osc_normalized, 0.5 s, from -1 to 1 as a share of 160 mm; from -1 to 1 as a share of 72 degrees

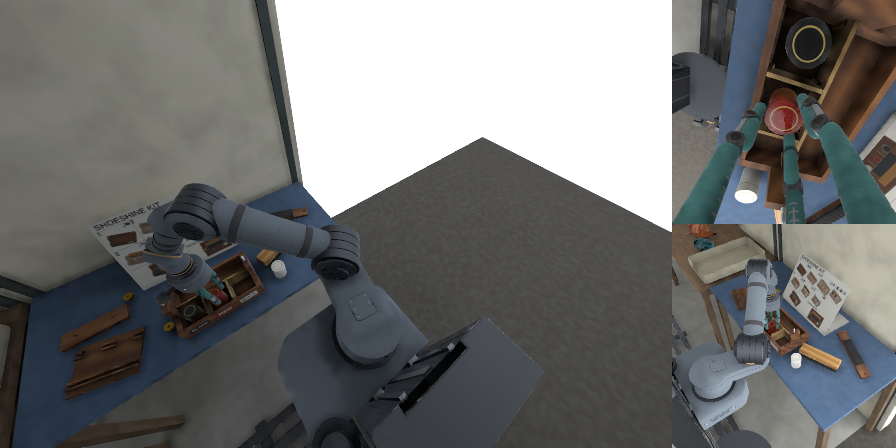R 489 308 94, 0 0 -100, 49 87 0, 51. Base. Camera 1 125 878, 50 -36 -79, -58 -81 0

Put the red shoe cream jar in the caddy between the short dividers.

[0.005, 0.004, -0.073, 0.000, 0.000, 0.000, 0.32, 0.000, 0.000, 0.000]
